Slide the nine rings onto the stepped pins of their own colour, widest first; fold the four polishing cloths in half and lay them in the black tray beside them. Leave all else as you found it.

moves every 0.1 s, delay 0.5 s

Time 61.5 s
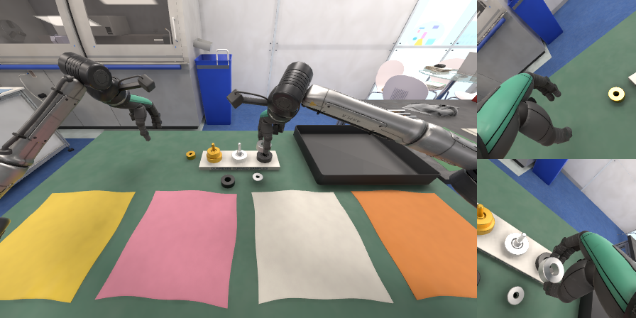C541 R511570355500600499499501600036t515520624i524572625m506570626r490543556l478542551e587539291 L426568367500600500500500400056t516489625i523418625m506417626r490460566l479461559e393558274 E500528

hold
hold
R498499501501499500500
R495500502
R492500504
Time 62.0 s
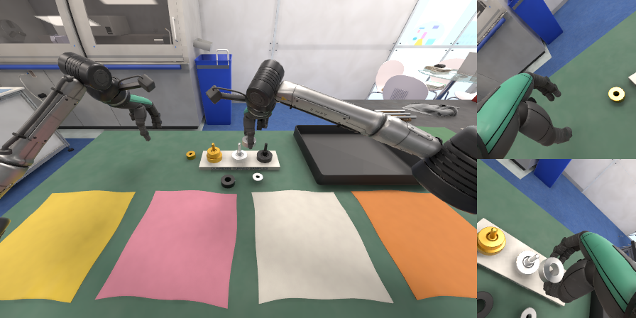C541 R505570359500600500499500600036t515520624i524572625m506570626r490543556l478542551e579538294 L426568367500600500500500400056t516489625i523418625m506417626r490460566l479461559e393558274 E500528

R490499506
R488499508500500499500
R487501508
R490506506500500499500
R494511504
R498515502501500499500
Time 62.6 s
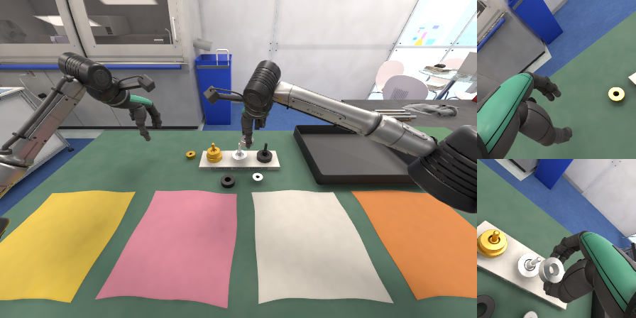C541 R503570361500600501499499600036t515520624i524572625m506570626r490543556l478542551e576538295 L426568367500600500500500400056t516489625i523418625m506417626r490460566l479461559e393558274 E500528

R500516500501500498500
R500514499
R500511499
R500508500
R500505500
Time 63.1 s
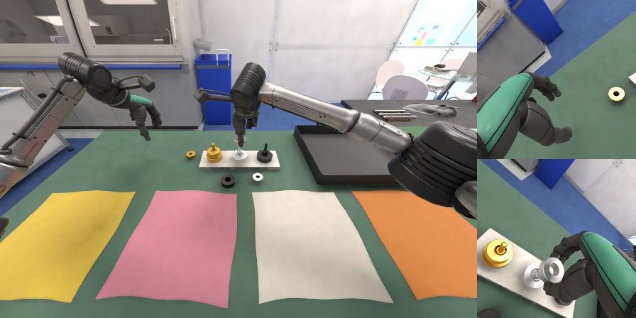C541 R498573364502600500498500600036t515520624i524572625m506570626r490543556l478542551e570539297 L426568367500600500500500400056t516489625i523418625m506417626r490460566l479461559e393558274 E500528

hold
hold
hold
R500500500
R501502500
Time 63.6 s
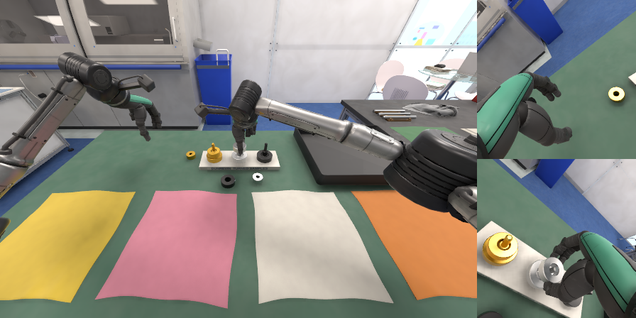C541 R498580364504600501498499600036t515520624i524572625m506570626r490543556l478542551e570541297 L426568367500600500500500400056t516489625i523418625m506417626r490460566l479461559e393558274 E500528

R501504499500501499500
R501504499
R500504500
R500504500t502522495i497488498m500488496
R500504500
R500504500499500500500
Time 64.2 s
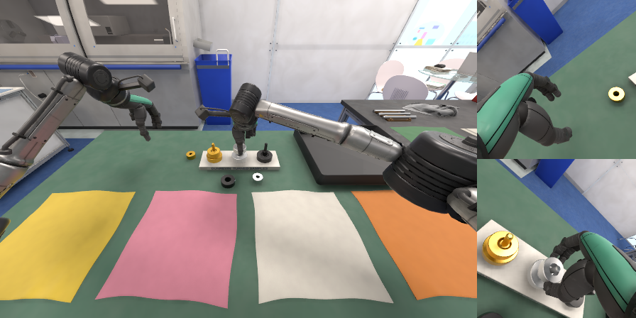C541 R498581364504600501499499600036t515520624i524572625m506570626r490543556l478542551e570541297 L426568367500600500500500400056t516489625i523418625m506417626r490460566l479461559e393558274 E500528

R500504500
R500504499
R501504499
R501504500
R500504500
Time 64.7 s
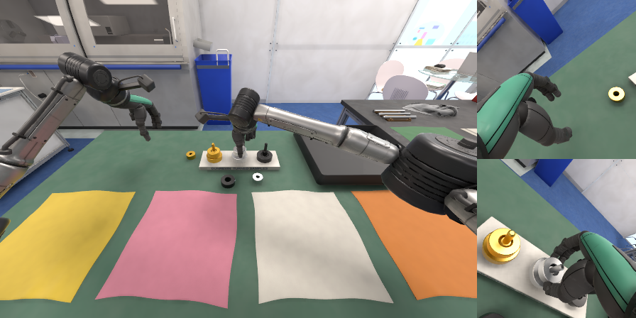C541 R498583364504600500499500600037t516519624i523572626m506570626r490543556l478542551e570542297 L426568367500600500500500400056t516489625i523418625m506417626r490460566l479461559e393558274 E500528

R500505500
R500500500t500522495i499488497m500489496
hold
hold
hold
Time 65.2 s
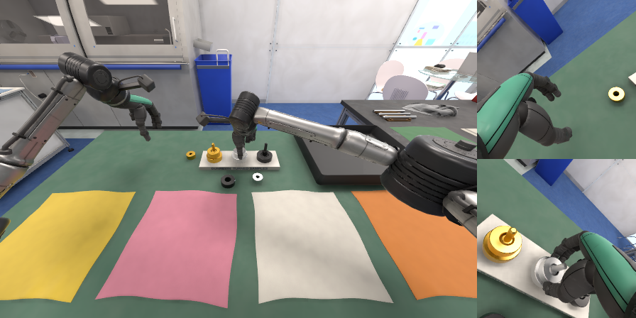C541 R498585364504600500499500600036t516519624i523572626m506570626r490543556l478542551e570543297 L426567367500600500500500400056t516489625i523418625m506417626r490460566l479461559e393558275 E500528

hold
hold
Rt500516497i499492499m500493498
Rt500505499i500498499m500498499
Rt500499500i500501500m500501500
Rt500499500i500501500m500501500
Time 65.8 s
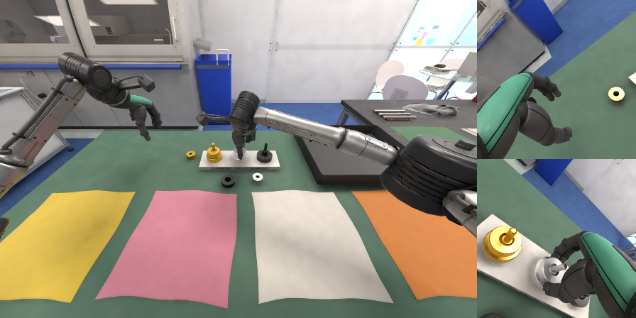C541 R498585364504600500499500600040t515518624i523573626m506571625r490543556l478542551e570543297 L426568367500600500500500400056t516489625i523418625m506417626r490460566l479461559e393558274 E500528

Rt500498500i500502500m500502500
Rt500498500i500502500m500502500
Rt500494500i500506500m500508500r500499502l500499501
Rt500490500i500511500m500512500r500498504l500499503
Ri500511500m500512500r500497505l501498506
Rt500495500r500499506l500499504
hold
Rr500501504l500500502
R500498499r500500502
R500494499r500500502
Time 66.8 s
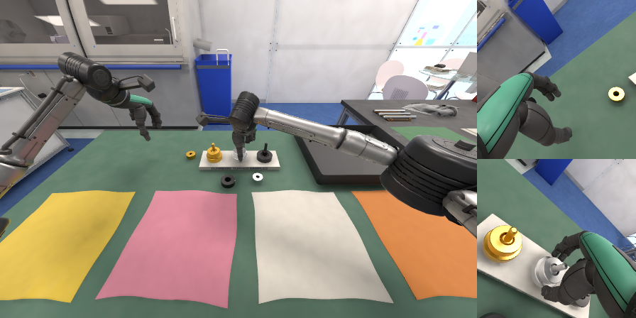C541 R498585364504600500499500600060t515508625i523584626m506583626r490541559l478540553e570543297 L426568367500600500500500400056t516489625i523418625m506417626r490460566l479461559e393558274 E500528

R500489500l501500502
R500482500r500499501
R500475499
R499469497500500501500l500499501
R497469492
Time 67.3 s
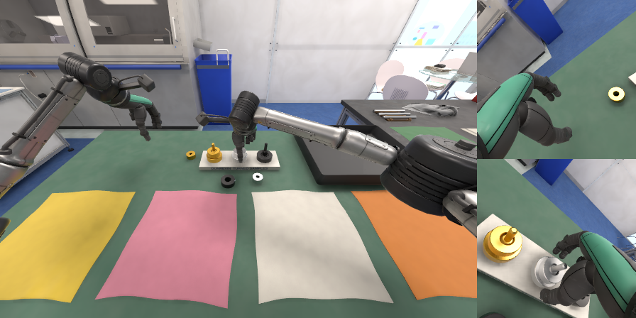C541 R498584364504600500499500600064t515507625i523586626m506586626r490541565l478540557e570542297 L426568367500600500500500400056t516489625i523418625m506417626r490460566l479461559e393558274 E500528

R494479481
R490490471500500501500
R488497466
R488500466
R488505467
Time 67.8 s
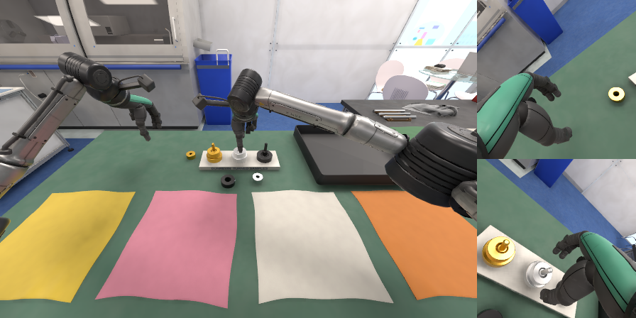C541 R497571362504600500499500600064t515507625i523587626m506586626r490540566l478539559e570537297 L426568367500600500500500400056t516489625i523418625m506417626r490460566l479461559e393558274 E500528

R489511469499500501500
R491520475
R494528482
R497533490500500501500e501519498
R499534496
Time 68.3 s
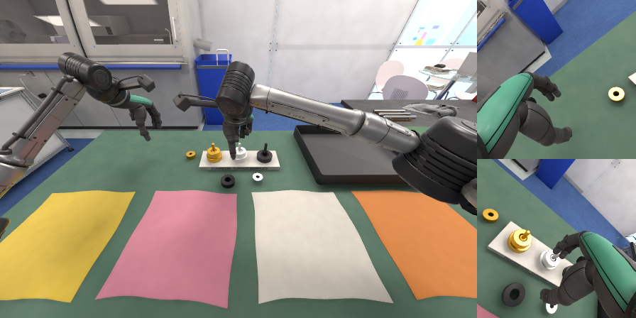C541 R491570344502600501499499600064t515507625i523587626m506586626r490540566l478539559e571536297 L426568367500600500500500400056t516489625i523418625m506417626r490460566l479461559e393558274 E500528

R500530499
R500523500
R500517500
R501510500
R501505500
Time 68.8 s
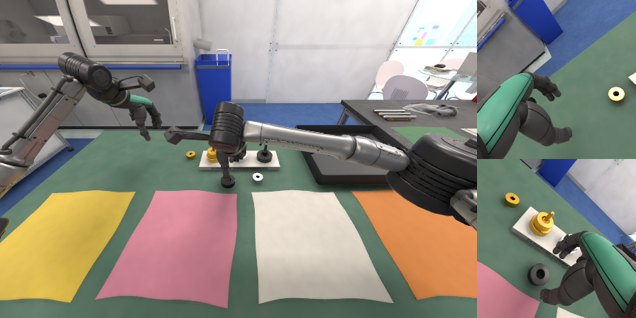C541 R489584337501600500500500600064t515507625i523587626m506586626r490540566l478539559e572544296 L426568367500600500500500400056t516489625i523418625m506417626r490460566l479461559e393558274 E500528

hold
hold
Rm500499500
R500502499500500501500t500505500i501495500m500494500
R500504499t500511500i501489500m500488500
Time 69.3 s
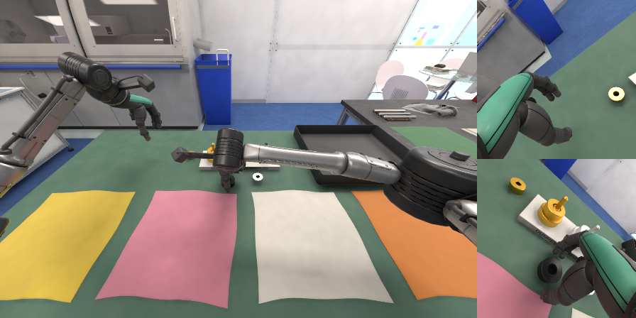C541 R489592337501600500499500600064t515507625i523587626m506586626r490540566l478539559e573547295 L426567367500600500500500400056t516489625i523418625m506417626r490460566l479461559e393558274 E500528

Rt500511500m500488500
Rt500511500i500489500m500487500
Rt500510500i500489500m500494500
Rt500506500i499498500m500499500
Rt500505499i499497499m500497498l501500499
Rt501514497i498493498m500492497r500500497l501501497
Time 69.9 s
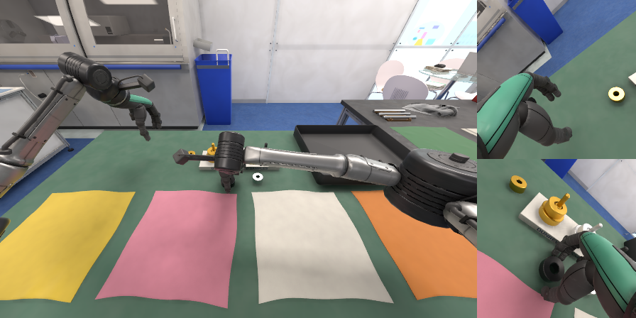C541 R489594337500600500499500600044t515517625i524577626m506575626r490540566l478539559e573548295 L426567367500600500500500400056t516489625i523418625m506417626r490460566l479461559e393558274 E500528

R500500500t502519495i499489497m500489496
Rr500500497
Rt502522494i499487497m500487496r500500497l500500498
Rl500500498
Rm499488497r500500497l500500498
Rr500501497l501501498
hold
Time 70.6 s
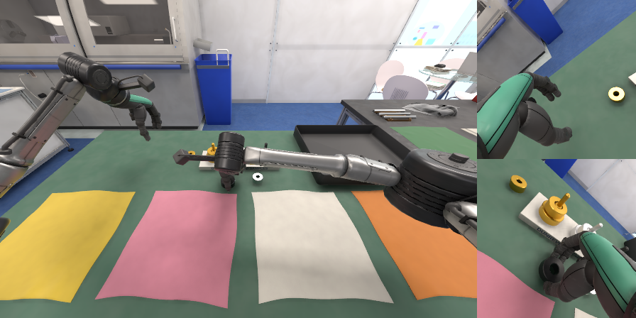C541 R489594337500600500500500600037t515520624i524573625m506571625r490540563l479540556e573548295 L426567367500600500500500400056t516489625i523418625m506417626r490460566l479461559e393558274 E500528

R500494500r500501497l500501498
R500488500
R500479499
R500472499r500501499l500501499
R503465502
R506463505
R513466511t501522495r500501499l500500499
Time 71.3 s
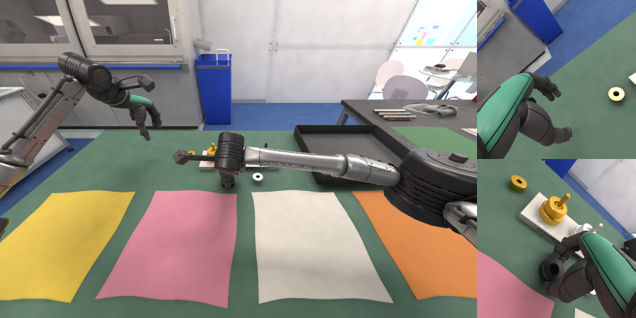C541 R489592337500600500500500600036t515520624i524572625m506570626r490541558l479541552e573547295 L426567367500600500500500400056t516489625i523418625m506417626r490460566l479461559e393558274 E500528

R519472516
R525481521
R529490524
R531496525
R531498525
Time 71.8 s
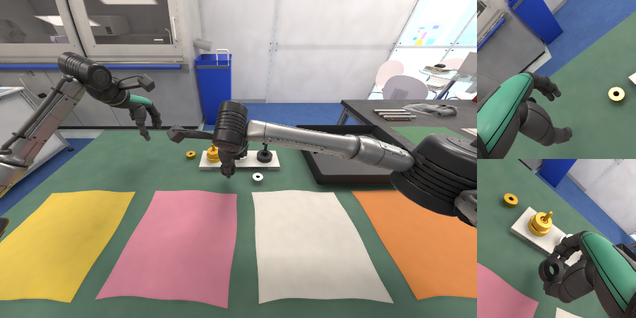C541 R491576339500600500499500600036t515520624i524572625m506570626r490542557l478542551e574539296 L426567367500600500500500400056t516489625i523418625m506417626r490460566l479461559e393558274 E500528

R531500525
R530500525
R526499522
R521499517
R515499511
